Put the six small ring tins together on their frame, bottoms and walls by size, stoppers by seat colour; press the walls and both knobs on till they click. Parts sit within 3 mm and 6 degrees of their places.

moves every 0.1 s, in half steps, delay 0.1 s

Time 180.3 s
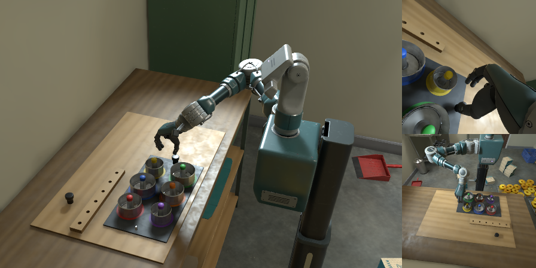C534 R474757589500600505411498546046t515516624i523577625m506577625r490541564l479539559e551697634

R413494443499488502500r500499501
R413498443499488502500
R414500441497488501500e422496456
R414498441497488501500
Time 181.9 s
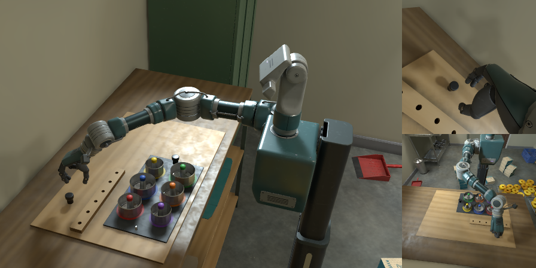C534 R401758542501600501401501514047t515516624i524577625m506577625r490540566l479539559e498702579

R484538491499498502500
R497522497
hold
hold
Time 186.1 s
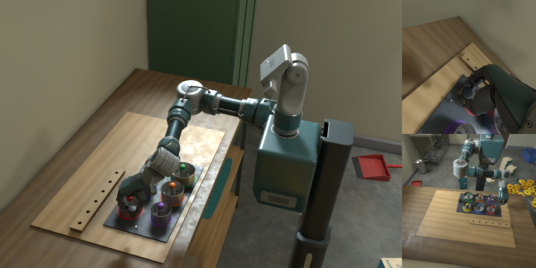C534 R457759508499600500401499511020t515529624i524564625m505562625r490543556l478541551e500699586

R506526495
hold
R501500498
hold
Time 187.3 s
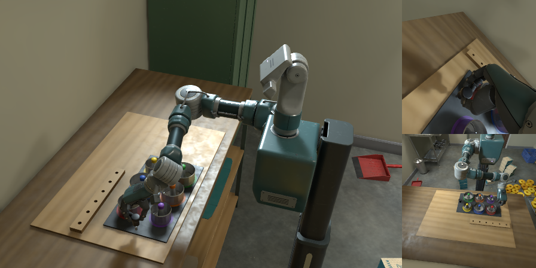C534 R458765507500600500401500511020t515529624i524564625m505563625r490543556l478542550e500702585

R501506498
R503514499499500502500
R503518499499500504500
R503518499
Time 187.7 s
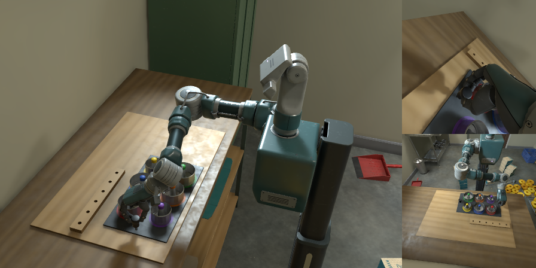C534 R458767507499600500401499511020t515528624i524564625m506563625r490543556l478542550e500703585

R503516499
R501516498
R501518498
R503524497
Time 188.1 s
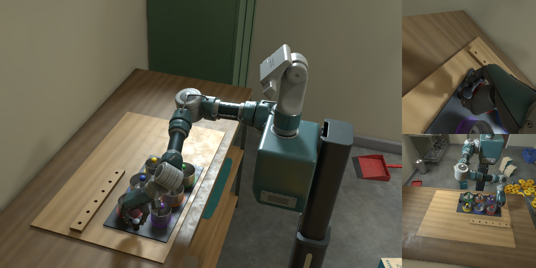C534 R458770507498600499401498511020t515528624i524564625m506563625r490543556l478542550e500705585

R503526499
R503532499
R501534498t505535485i497483493
hold
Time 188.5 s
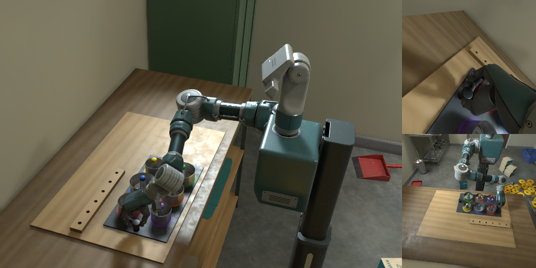C534 R458771507497600499401497511020t514528624i524563625m506562624r490543556l478542550e500706584

R502528501
R502518501
R502508501
R503500499
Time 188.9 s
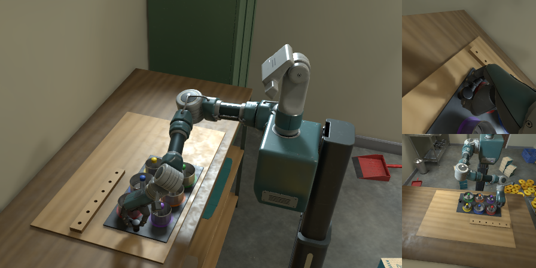C534 R458771507498600499401498511020t514528624i524563625m506562624r490543556l478542550e500706584

R503498499
R503498499
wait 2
R503500499t502518495i498491498m500492497
R503502499t500499500i500499500m500499500
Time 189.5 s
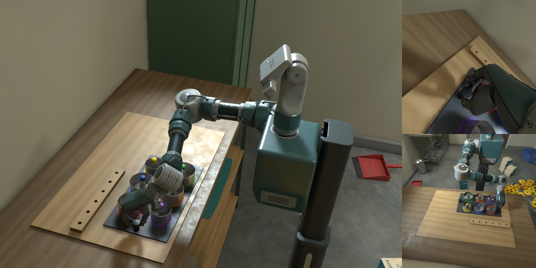C534 R458771507498600499401498511020t514528624i524563625m506562624r490543556l478542550e500706585

Ri500501500m500501500
Rt500499500m500501500
Rt500499500i500502500m500502500
Rt500498500i500502500m500503500
Rt500492500i499509500m500510500r500499504l501498502
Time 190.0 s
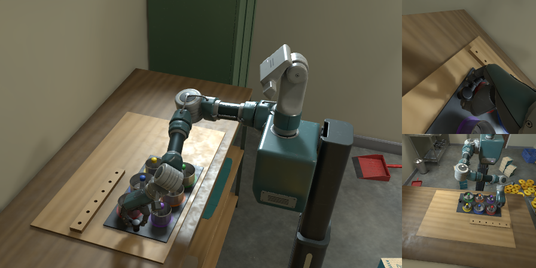C534 R458771508498600499401498511025t515525624i525566625m506565625r490543556l478542550e500706585

R501496498t500488500i499515500m500515500l501498505
R501476498i499512500r500498507l500499504
R501452496l500499506
R504428495501500498500r500501503
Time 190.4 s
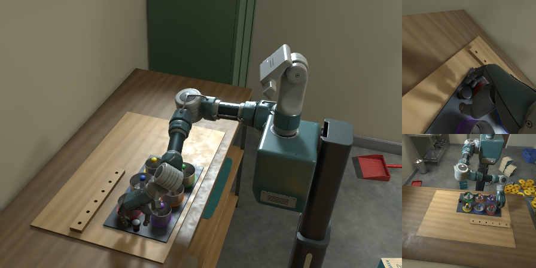C534 R458769508498600499401498511049t514515624i524579625m506579625r490541560l479540554e500705585

R505408491503500497500r500500502l501500504
R514400481r500500502
R524402470
R537412457r500499501e491460468
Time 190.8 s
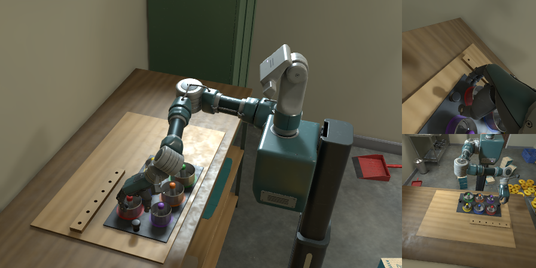C534 R459751506500600500401500511053t514513624i524581625m506581625r490541565l479539559e500694584

R549424446r500499501
R553446439
R550464441
R540478452
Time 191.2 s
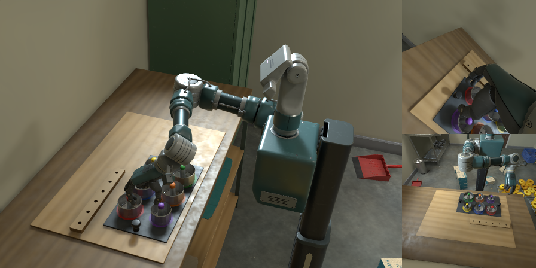C534 R469735495499600500401499511053t514513624i524581625m506581625r490540566l479539560e497685575

R530486465e497476470
R518494483
hold
hold
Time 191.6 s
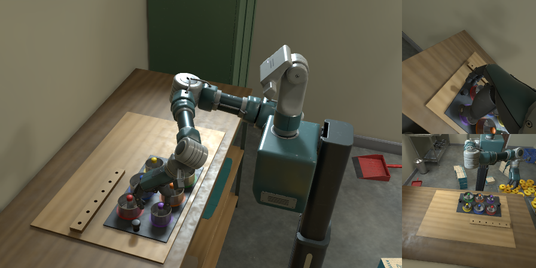C534 R476731488499600501401499511053t514513624i524581625m506581625r490540566l479539560e496681568

hold
hold
hold
hold
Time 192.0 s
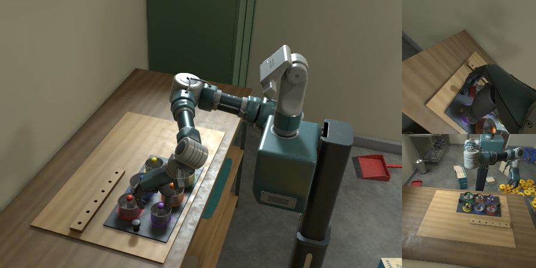C534 R476731488500600500401500511053t514513624i524581625m506581625r490540566l479539560e496681568

hold
hold
hold
hold
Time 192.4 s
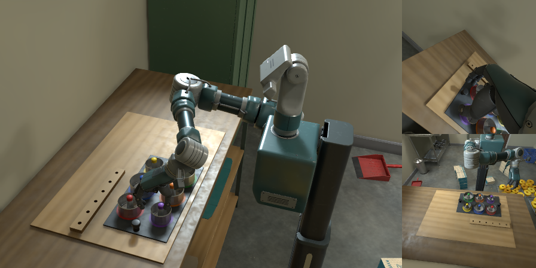C534 R476731488500600500401500511053t514513624i524581625m506581625r490540566l479539560e496681568

hold
hold
hold
hold
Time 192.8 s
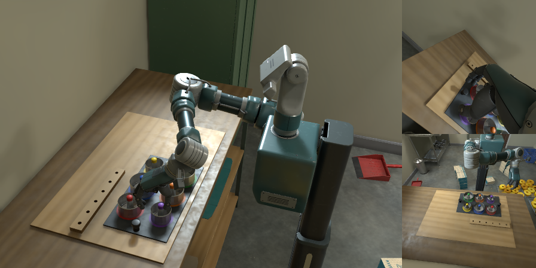C534 R476731488500600500401500511053t514513624i524581625m506581625r490540566l479539560e496681568

done
